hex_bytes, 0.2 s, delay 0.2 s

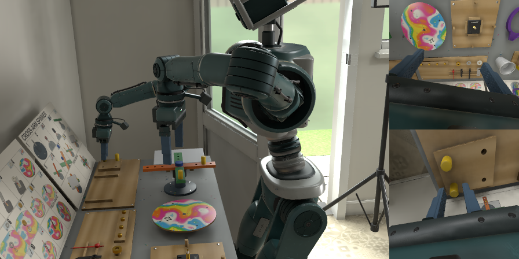R -383 641 1658, -9 100 -1, 7 0 -100, 32. L -67 399 1048, 0 100 0, -20 0 -98, 110. Base. Camera 1507, -1 31 95, 100 3 0

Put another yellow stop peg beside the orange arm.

800800800800800800B47800800800800800800000800800800
